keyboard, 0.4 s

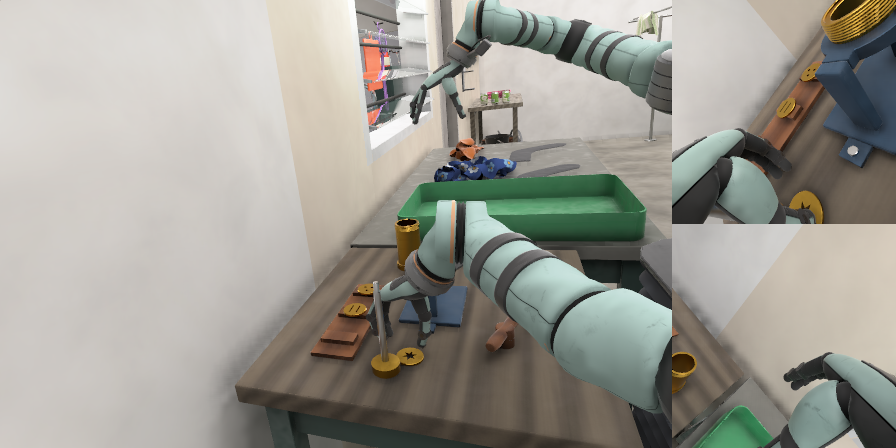R 211 97 951, 0 100 0, -96 0 30, 81, tips 13 -10 103, 18 89 104, 3 90 105. L 50 363 545, -1 100 0, 82 0 -58, 43, tips 13 -13 104, 18 -67 105, 3 -70 105. Camera 391, -4 31 95, 99 14 0

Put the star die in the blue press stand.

L> d3 r1 s3 e2 z2 thumb 0 5 0 index 0 -3 0
